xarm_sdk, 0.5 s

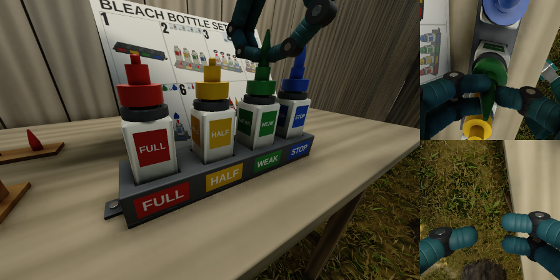R 359 -319 174, 1 1 -100, 94 34 1, 20, tips 0 -19 129, 12 18 131, -12 18 131. L 413 -73 157, 2 3 -100, -80 -60 -3, 3, tips 0 12 129, 12 -8 130, -12 -8 130. Base. Head 0 25. Camera 188 0 147, 91 0 -42, 0 -100 0
right.set_servo_cartesian([359.2, -319.4, 174.5, 179.5, -0.4, 110.0])
right.set_gripper_position(136)
right.move_thumb(0.0, -19.3, 129.5)
right.move_index(11.5, 17.9, 130.9)
right.move_middle(-11.5, 18.2, 130.8)
left.set_servo_cartesian([413.0, -73.3, 157.0, -178.0, 0.9, -52.9])
left.set_gripper_position(20)
left.move_thumb(0.0, 12.0, 128.9)
left.move_index(11.5, -7.6, 130.1)
left.move_middle(-11.5, -8.4, 130.1)
base.move(0.0, 0.0, 0.0)
head.move(0.0, 24.5)

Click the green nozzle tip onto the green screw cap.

right.set_servo_cartesian([359.2, -319.4, 174.2, 179.5, -0.4, 110.0])
right.move_thumb(0.0, -19.2, 129.5)
right.move_index(11.5, 18.0, 130.8)
right.move_middle(-11.5, 18.3, 130.7)
left.set_servo_cartesian([413.1, -73.3, 160.5, -178.0, 0.9, -52.4])
left.set_gripper_position(189)
left.move_thumb(0.0, 23.6, 128.9)
left.move_index(11.5, -24.2, 130.0)
left.move_middle(-11.5, -25.1, 130.1)
